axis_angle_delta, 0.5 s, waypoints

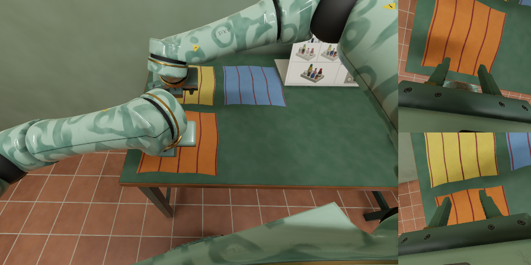R 568 -70 941, 48 -13 -86, -26 -97 0, 56. L 391 -20 944, 40 -12 -91, -27 -96 1, 56. Base. Head -15 56. Camera 149 -18 1326, 54 -14 -83, -26 -97 0

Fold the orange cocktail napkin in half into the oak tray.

right position: 0.1 -0.3 -12.3; rotation: 0.03 0.06 -1.00 0.5
left position: 0.5 0.2 -12.5; rotation: 0.00 -0.19 -0.98 0.8
